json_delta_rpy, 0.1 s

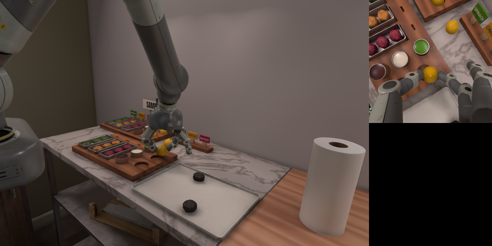R 546 33 66, 15 37 -92, 93 -37 0, 32, tips 0 -28 175, 30 94 177, 0 26 178, -30 95 176. Base. Camera 85 -621 392, 63 73 -28, 76 -65 3

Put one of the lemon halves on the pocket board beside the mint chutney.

{"arm": {"position": {"x": -3.8, "y": 2.3, "z": -2.8}, "rotation": {"roll": 0.2, "pitch": -0.2, "yaw": 0.6}, "grip": 0.11}}
